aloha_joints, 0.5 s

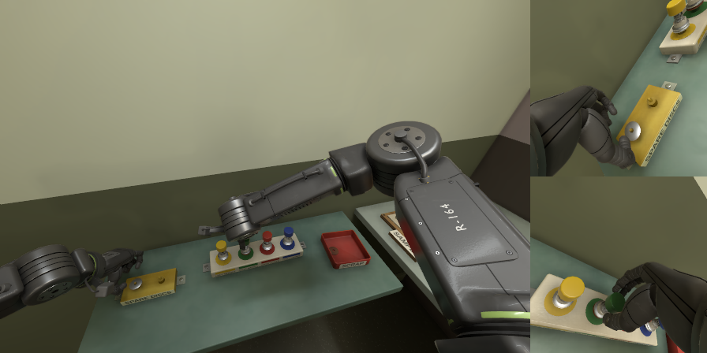R joints 106 23 -120 110 60 -74 115, 518 -70 847, -2 1 -100, 94 -33 -2, 33, tips 13 17 104, 20 62 105, 5 62 105, -9 34 55, -18 34 49. L joints 84 65 -101 116 56 -46 42, 504 217 817, 0 0 -100, -92 40 0, 23, tips 13 -14 90, 14 -64 92, 5 -37 62, -8 -34 55, -18 -33 50. Torso joints 629. Base. Camera 139 -23 1317, 79 -22 -56, -27 -96 0
[1.474, 1.130, -1.770, 2.033, 0.975, -0.800, 0.733, 0.29, 0.013, -0.014, 0.090, 0.014, -0.064, 0.092, 0.005, -0.037, 0.062, -0.008, -0.034, 0.055, -0.018, -0.033, 0.050, 1.845, 0.404, -2.091, 1.920, 1.041, -1.297, 2.002, 0.41, 0.013, 0.017, 0.104, 0.020, 0.062, 0.105, 0.005, 0.062, 0.105, -0.009, 0.034, 0.055, -0.018, 0.034, 0.049, 0.629, 0.000, 0.000, 0.000]

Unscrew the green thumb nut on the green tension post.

[1.474, 1.129, -1.770, 2.034, 0.974, -0.801, 0.735, 0.30, 0.013, -0.014, 0.091, 0.013, -0.064, 0.092, 0.005, -0.037, 0.062, -0.008, -0.034, 0.055, -0.018, -0.033, 0.050, 1.993, 0.015, -2.333, 1.559, 1.718, -1.429, 2.604, 0.28, 0.013, 0.023, 0.105, 0.020, 0.057, 0.105, 0.005, 0.058, 0.105, -0.009, 0.034, 0.054, -0.017, 0.033, 0.050, 0.629, 0.000, 0.000, 0.000]
